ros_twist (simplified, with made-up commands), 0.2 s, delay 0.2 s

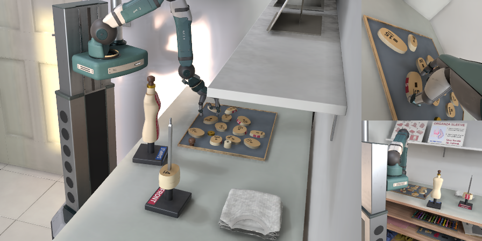R 416 317 41, 14 -10 -98, 59 81 0, 41, tips 15 8 125, 15 84 126, 6 44 73. Base. Camera 1542 -1178 861, -60 68 -42, 74 67 3

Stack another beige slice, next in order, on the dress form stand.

twist: {linear: {x: -0.001, y: -0.006, z: 0.004}, angular: {x: 0.52, y: 0.34, z: -0.90}}
gripper: {position: 0.041}
thumb: {thumb_x: 0.000, thumb_y: 0.000, thumb_z: 0.000}
index: {index_x: 0.000, index_y: 0.000, index_z: 0.000}
middle: {middle_x: 0.000, middle_y: 0.000, middle_z: 0.000}
cmd_vel: {linear: {x: 0.000, y: 0.000}, angular: {z: 0.00}}
